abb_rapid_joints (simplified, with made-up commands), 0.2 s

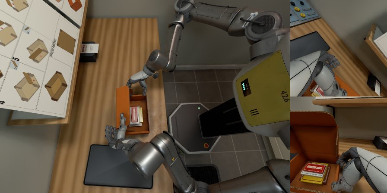R joints 45 59 -70 124 24 -52 109, 585 -117 100, 0 54 -84, 99 -13 -8, 58, tips 13 14 134, 25 88 136, 7 88 136, -11 89 131. L joints 38 28 -25 116 42 -84 128, 679 65 240, 22 -90 -38, -62 -43 66, 79, tips 11 -3 134, 25 -99 136, 6 -99 135, -12 -99 132. Torso joints 788. Base. Camera 570 160 814, -4 -34 -94, -100 4 3
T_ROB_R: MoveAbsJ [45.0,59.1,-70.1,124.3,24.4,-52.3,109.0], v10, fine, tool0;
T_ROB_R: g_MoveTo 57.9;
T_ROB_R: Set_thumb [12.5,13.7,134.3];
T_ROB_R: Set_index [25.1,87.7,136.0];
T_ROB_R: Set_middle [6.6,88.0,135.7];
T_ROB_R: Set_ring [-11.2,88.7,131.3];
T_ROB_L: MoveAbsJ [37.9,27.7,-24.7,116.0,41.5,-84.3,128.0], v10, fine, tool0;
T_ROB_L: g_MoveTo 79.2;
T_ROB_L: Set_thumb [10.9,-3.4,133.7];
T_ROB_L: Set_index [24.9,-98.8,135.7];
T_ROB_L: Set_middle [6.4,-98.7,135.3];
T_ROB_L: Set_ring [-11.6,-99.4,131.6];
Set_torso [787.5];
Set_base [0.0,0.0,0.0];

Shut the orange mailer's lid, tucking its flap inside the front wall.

T_ROB_R: MoveAbsJ [43.9,58.3,-70.7,123.0,22.8,-51.8,108.6], v50, fine, tool0;
T_ROB_R: g_MoveTo 43.2;
T_ROB_R: Set_thumb [13.5,17.7,134.3];
T_ROB_R: Set_index [22.1,84.7,134.9];
T_ROB_R: Set_middle [7.1,88.5,136.0];
T_ROB_R: Set_ring [-11.2,88.8,131.3];
T_ROB_L: MoveAbsJ [38.1,27.7,-24.7,115.7,41.7,-84.3,127.9], v10, fine, tool0;
T_ROB_L: Set_thumb [11.0,-3.6,133.4];
T_ROB_L: Set_index [24.8,-98.4,135.6];
T_ROB_L: Set_middle [6.3,-99.3,135.3];
T_ROB_L: Set_ring [-11.6,-99.2,131.5];
Set_torso [786.4];
Set_base [-0.1,0.0,0.0];
